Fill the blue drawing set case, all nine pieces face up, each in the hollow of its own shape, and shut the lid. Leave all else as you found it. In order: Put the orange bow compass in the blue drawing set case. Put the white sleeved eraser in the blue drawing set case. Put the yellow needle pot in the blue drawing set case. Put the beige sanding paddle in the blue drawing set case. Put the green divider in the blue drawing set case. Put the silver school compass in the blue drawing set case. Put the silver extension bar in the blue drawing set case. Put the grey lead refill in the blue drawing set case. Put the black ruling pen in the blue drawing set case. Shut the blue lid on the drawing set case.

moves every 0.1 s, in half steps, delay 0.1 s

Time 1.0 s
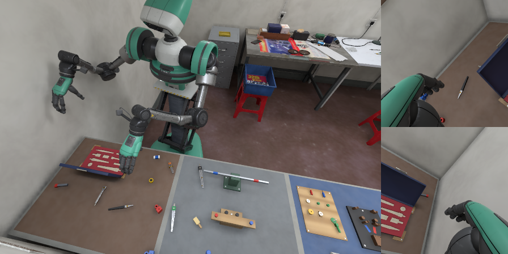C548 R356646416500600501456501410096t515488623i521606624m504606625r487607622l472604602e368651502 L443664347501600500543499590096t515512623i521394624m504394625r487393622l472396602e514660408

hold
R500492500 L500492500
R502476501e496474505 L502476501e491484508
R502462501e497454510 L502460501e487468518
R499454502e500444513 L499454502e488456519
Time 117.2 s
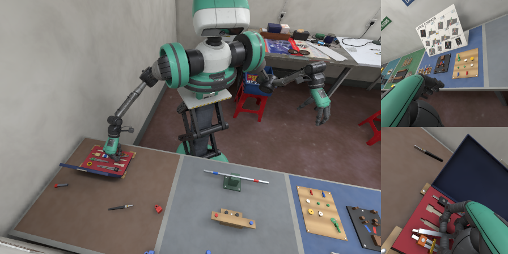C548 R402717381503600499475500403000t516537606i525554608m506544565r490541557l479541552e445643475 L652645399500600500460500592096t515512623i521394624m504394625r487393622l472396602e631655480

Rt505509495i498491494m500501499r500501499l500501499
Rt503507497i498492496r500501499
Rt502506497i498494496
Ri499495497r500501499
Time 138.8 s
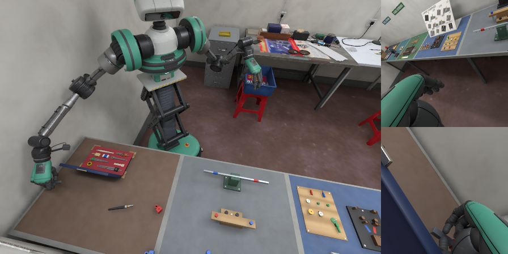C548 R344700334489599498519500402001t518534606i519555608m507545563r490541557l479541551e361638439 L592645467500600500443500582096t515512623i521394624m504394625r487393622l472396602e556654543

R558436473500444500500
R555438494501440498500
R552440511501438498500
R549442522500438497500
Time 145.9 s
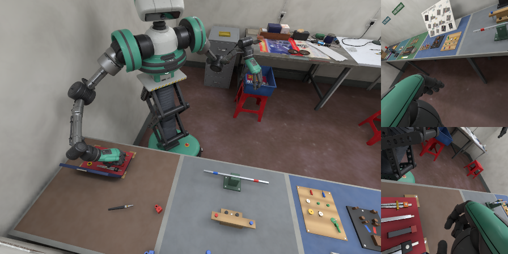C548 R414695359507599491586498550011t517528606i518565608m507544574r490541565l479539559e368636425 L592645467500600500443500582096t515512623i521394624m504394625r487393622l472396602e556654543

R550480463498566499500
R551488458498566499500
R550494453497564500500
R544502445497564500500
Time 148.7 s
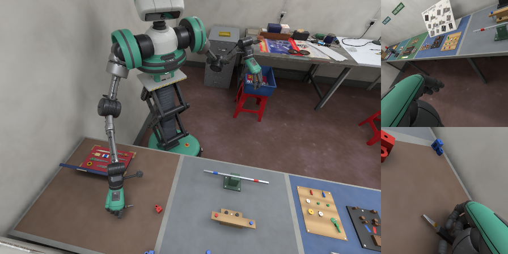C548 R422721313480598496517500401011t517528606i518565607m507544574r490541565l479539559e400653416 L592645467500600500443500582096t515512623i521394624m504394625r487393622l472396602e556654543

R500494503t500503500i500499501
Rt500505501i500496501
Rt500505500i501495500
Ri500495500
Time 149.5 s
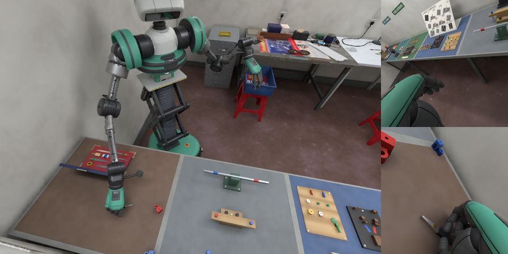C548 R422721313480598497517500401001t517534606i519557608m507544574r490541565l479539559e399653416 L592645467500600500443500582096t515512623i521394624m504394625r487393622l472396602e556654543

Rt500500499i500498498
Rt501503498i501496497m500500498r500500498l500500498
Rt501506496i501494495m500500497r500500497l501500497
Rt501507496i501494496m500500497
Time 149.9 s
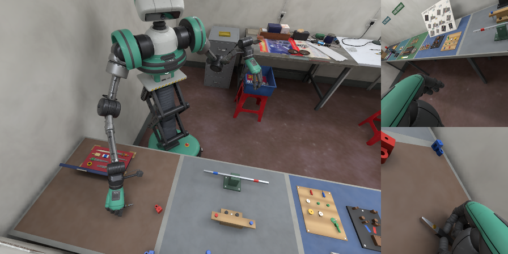C548 R422721313480598497517500401000t518534606i519556608m507544573r490541564l479539558e399653416 L592645467500600500443500582096t515512623i521394624m504394625r487393622l472396602e556654543

Rt501508497i502492496m500500497r500500497l501501497
Rm500500497r500500497
Ri501492496m500500497l500500498
Rm500500497r500500497l500500498
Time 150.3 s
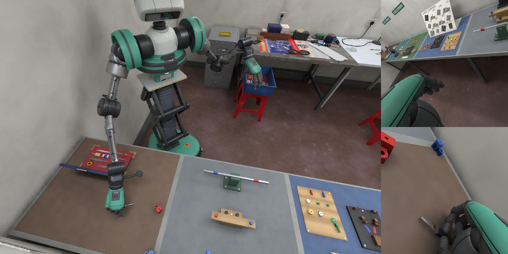C548 R422721313480598497517500401000t518535606i520555608m507544569r491541561l479540555e399653416 L592645467500600500443500582096t515512623i521394624m504394625r487393622l472396602e556654543

hold
R500494500m500500497r499501497l500501498
R497474500500492500500
R494450501500484500500m500500497l500501498
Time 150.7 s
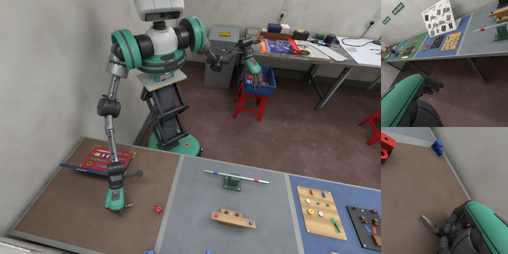C548 R422720314480598497518500402000t518535606i519556608m507544566r490541558l479540553e399653416 L592645467500600500443500582096t515512623i521394624m504394625r487393622l472396602e556654543

R490424503500468500500
R485408506500452500500m500501498r500501499l500501499
R480402510500442500500
R476404515501438498500
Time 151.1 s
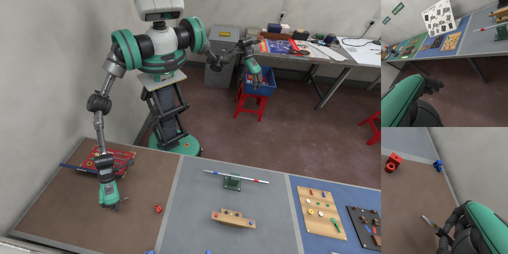C548 R419703314481598491544500410000t518535606i519556608m507544563r490542557l478541551e388648417 L592645467500600500443500582096t515512623i521394624m504394625r487393622l472396602e556654543

R473408520503436500500
R468412523502436501500
R460418530501436498500
R453424540501434498500
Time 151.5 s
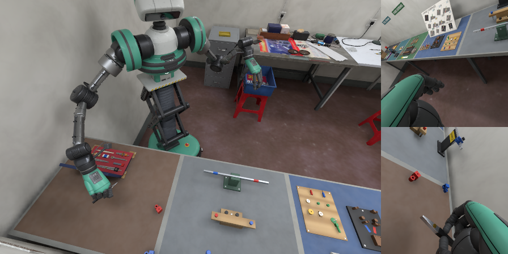C548 R414684318486598484580501440000t518535606i519556608m507545563r490542556l478542551e374636418 L592645467500600500443500582096t515512623i521394624m504394625r487393622l472396602e556654543

R442434557501434498500e467474520
R435446571501436498500e468486529
R431466589503436500500e471498538
R436486602503436500500
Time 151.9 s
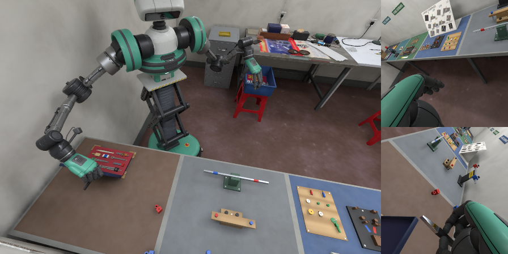C548 R402671331496598479599500483000t518535606i519556608m507545563r490542556l478542551e366630422 L592645467500600500443500582096t515512623i521394624m504394625r487393622l472396602e556654543

R446508609503436500500
R457528610502436501500
R467542608502436501500
R473552600504438501500
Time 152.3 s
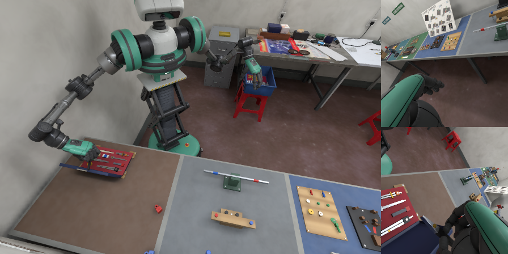C548 R392673354506598479595501530000t518535606i519556608m507545563r490542556l478542551e362634433 L592645467500600500443500582096t515512623i521394624m504394625r487393622l472396602e556654543

R476556589504442501500e488502533
R479556579503446500500e478482529
R477554570502450501500e480480523
R479552562502454501500e484478515
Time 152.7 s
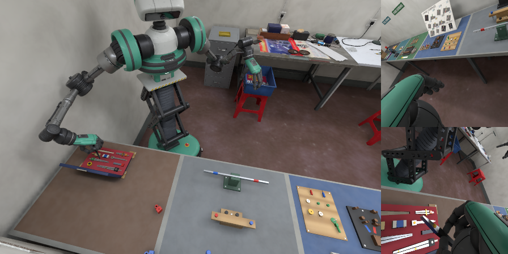C548 R387685372514598484575500566000t518535606i519556608m507545563r490542556l478542551e359635442 L592645467500600500443500582096t515512623i521394624m504394625r487393622l472396602e556654543

R479550554502456501500e484474508
R480548550502460501500e488482506
R482546544502464501500
R483546540502466501500
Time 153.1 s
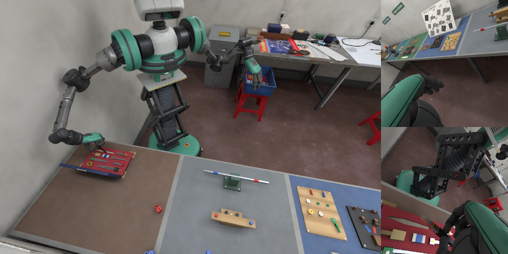C548 R383696384517598489550500586000t518535606i519556608m507545563r490542556l478542551e356630444 L592645467500600500443500582096t515512623i521394624m504394625r487393622l472396602e556654543

R482548537500468500500
R483550532500470500500
R489550524500478500500
R494544515500486500500
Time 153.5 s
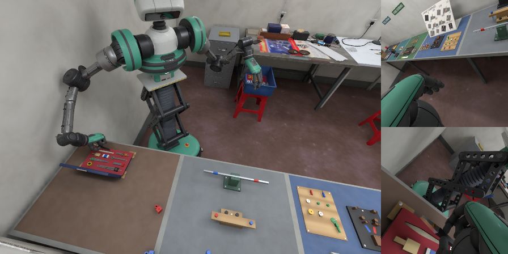C548 R380706391519598494529500596000t518535606i519556608m507545563r490542556l478542551e355631446 L592645467500600500443500582096t515512623i521394624m504394625r487393622l472396602e556654543

R497526508500492500500
R498508503
hold
hold
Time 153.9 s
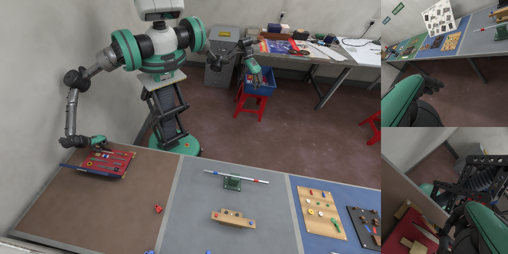C548 R379711393520598495524500597000t518535606i519556608m507545563r490542556l478542551e356632445 L592645467500600500443500582096t515512623i521394624m504394625r487393622l472396602e556654543

R501508498507496500500
R502518497511490498500
R501524496508492499500
R500524497504496501500
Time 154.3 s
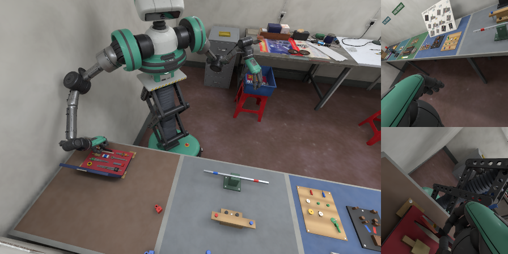C548 R379714393521598500520495598000t518535606i519556608m507545563r490542556l478542551e357632441 L592645467500600500443500582096t515512623i521394624m504394625r487393622l472396602e556654543

R500514500
R500504500
hold
hold
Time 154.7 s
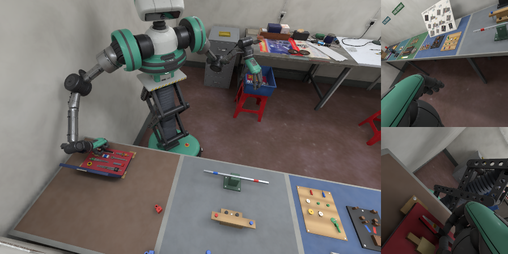C548 R379717392520598502519494598000t518535606i519556608m507545563r490542556l478542551e359634439 L592645467500600500443500582096t515512623i521394624m504394625r487393622l472396602e556654543

R500502500
R500504500
R500506500
hold
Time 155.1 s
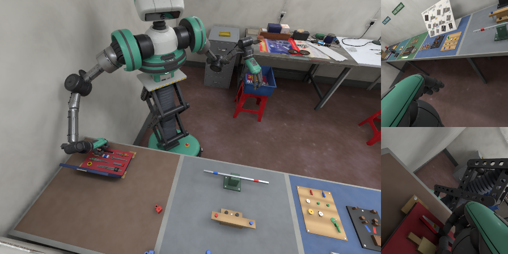C548 R379717392520598502519494598000t518535606i519556608m507545563r490542556l478542551e359634439 L592645467500600500443500582096t515512623i521394624m504394625r487393622l472396602e556654543

hold
hold
R501502498
hold
Rt500507496r500501499
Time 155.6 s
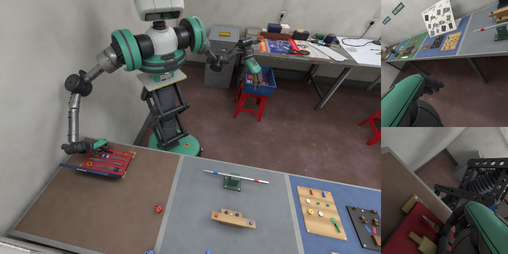C548 R379718392520598502520494598000t518535606i519556608m507545563r490542556l478542551e359634439 L592645467500600500443500582096t515512623i521394624m504394625r487393622l472396602e556654543

hold
hold
Rt500504499i501496498
Rt500500501i500499500r500499500
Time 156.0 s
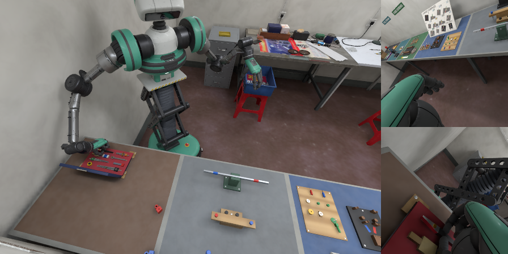C548 R379718392520598502520494598000t518535606i519555608m507545563r490543556l478542551e359634438 L592645467500600500443500582096t515512623i521394624m504394625r487393622l472396602e556654543

Rt500499500i500501500
Rt500498500i500502500
Rt500497500i499503500
R500502500t500497501i499503500
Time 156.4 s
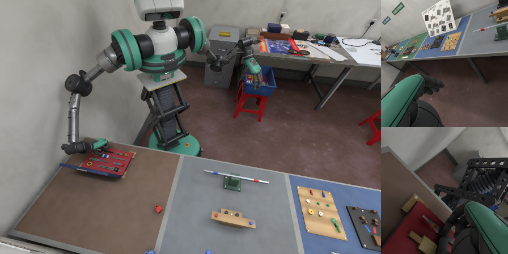C548 R379718392520598502520494598002t517533606i519557608m507545563r490542556l478542551e359634438 L592645467500600500443500582096t515512623i521394624m504394625r487393622l472396602e556654543

Rt500496500i499505500
Rt500496500
Rt500496500i499503500
hold
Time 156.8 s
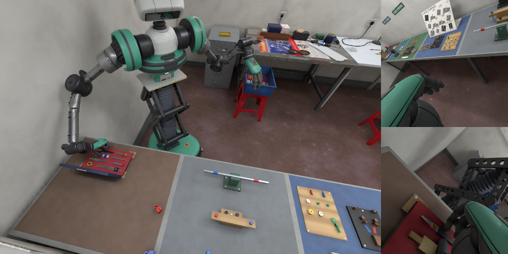C548 R379718392520598502520494598009t517530605i518562607m507545563r490542556l478542551e360634438 L592645467500600500443500582096t515512623i521394624m504394625r487393622l472396602e556654543

Rt500500501i499502500m499499511r500498510l501497509
Rt500501500i500499499
Rt501505499i501495498m500499507r500500506l501499505
Rt501508497i502491496m500501498r500501498l500501498
R500500500t501508497m500500497r500500497l501500497
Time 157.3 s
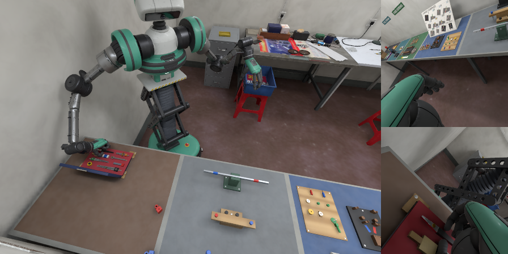C548 R379718392520598502520494598007t517530605i518561607m506543573r490540565l479539559e360634438 L592645467500600500443500582096t515512623i521394624m504394625r487393622l472396602e556654543

R504482498500502500500t500498502i499505502m500500502r500500502l500500502
R509450494499508502500i498507503r500499503l500499502e484476508
R522432484498520503500t499495502i498507503r500500502
R539432474498536503500t499498501i499502501m500500502r500500501l500500501
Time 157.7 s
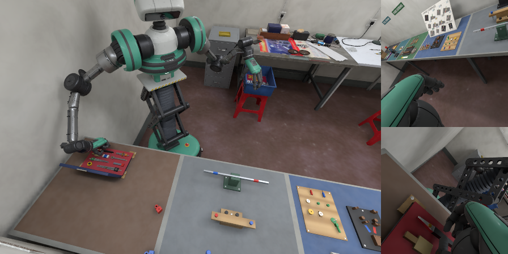C548 R380713392520598501522495597004t518533606i518561607m506543573r490540565l479539558e358632439 L592645467500600500443500582096t515512623i521394624m504394625r487393622l472396602e556654543

R551442466498546503500
R554452461496548505500i500499500r500500501
R557462458496550505500t500494500i500505500
R558466456498552503500t499488500i499511500
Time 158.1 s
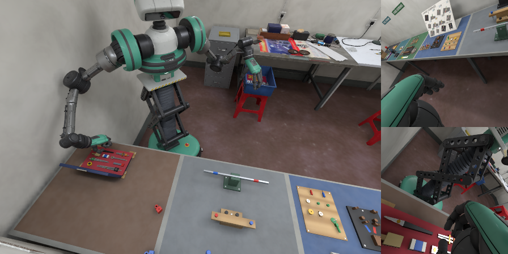C548 R390701385515599493550499587007t517531607i518563608m506543574r490540566l479539559e357632442 L592645467500600500443500582096t515512623i521394624m504394625r487393622l472396602e556654543

R562470451500556503500t498485503i498516502e508510493
R566474449500560503500t498489504i498513504e507508490
R568476446500562503500t499492503e508510489
R569476441499562502500e511510488
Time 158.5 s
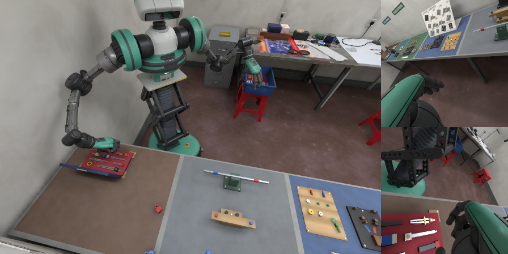C548 R403694374507599488580501559029t516517609i516578610m506543575r490540566l479539559e359634440 L592645467500600500443500582096t515512623i521394624m504394625r487393622l472396602e556654543

R570476440499564502500e512508484
R570478440500564500500t500499501e512506481
R564482441498562499500e511504478
R560482443497560500500
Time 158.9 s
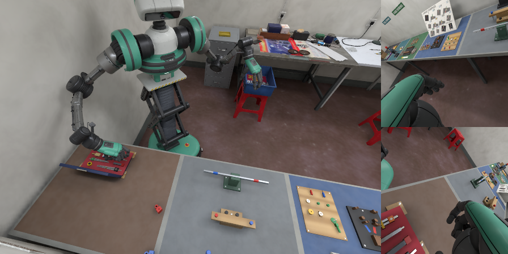C548 R417690362499599487599503516034t515513611i515581612m506543575r490540566l479539559e361636436 L592645467500600500443500582096t515512623i521394624m504394625r487393622l472396602e556654543

R550484453497552500500
R536488465498538499500
R521492478498524499500
R510496490
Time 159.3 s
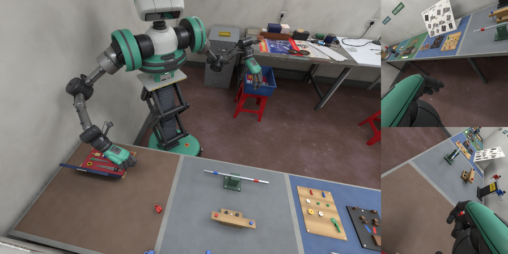C548 R428686352494599488598503479035t515512611i515581612m506543575r490540566l479539559e363635431 L592645467500600500443500582096t515512623i521394624m504394625r487393622l472396602e556654543

R501500498
hold
hold
hold
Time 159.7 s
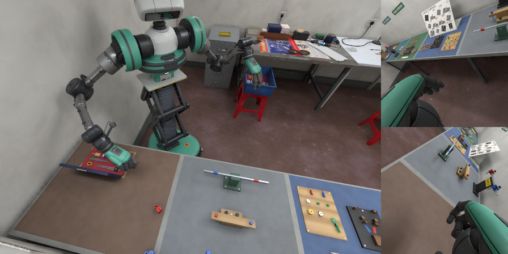C548 R429686350494599487597503475035t515512611i515581612m506543575r490540566l479539559e364635431 L592645467500600500443500582096t515512623i521394624m504394625r487393622l472396602e556654543

B500500499
B502504492
R500500500 B505510479
B508516464
B511522451
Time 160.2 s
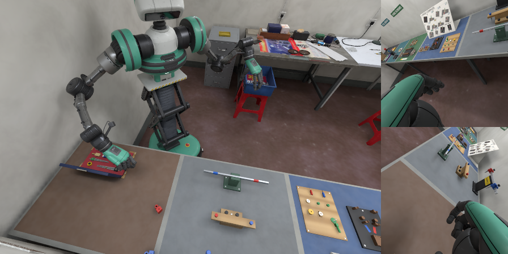C548 R426686352494599488596502472035t515512611i515581612m506543575r490540566l479539559e364635434 L592644463501600500446500584096t515512623i521394624m504394625r487393622l472396602e559654541

B515527441
B517531433
B518532428
B518533427
